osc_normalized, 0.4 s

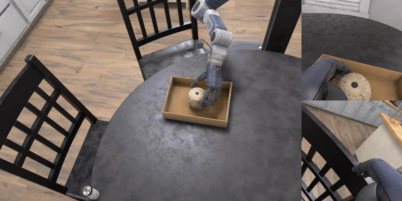R 430 22 261, 3 6 -100, 76 -65 -2, 96, tips 15 -12 123, 21 106 124, 4 106 125, -13 107 122, -28 104 102. L 242 668 62, 55 35 -76, 53 -85 0, 87, tips 15 3 125, 21 -97 126, 4 -100 125, -12 -99 122, -28 -101 104. Camera 141 1207 894, 29 -48 -83, -95 -26 -18

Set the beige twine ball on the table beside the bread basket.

[0.000, 0.000, 0.000, 0.000, 0.000, 0.000, -1.00, 0.000, 0.000, 0.000, 0.000, 0.000, 0.000, 0.000, 0.000, 0.000, 0.000, 0.000, 0.000, 0.000, 0.000, 0.000, 0.009, 0.007, -0.049, 0.000, 0.000, 0.000, -0.55, 0.001, -0.058, 0.004, 0.000, 0.028, 0.003, 0.000, 0.021, 0.000, 0.000, 0.024, 0.000, 0.006, 0.028, 0.009]
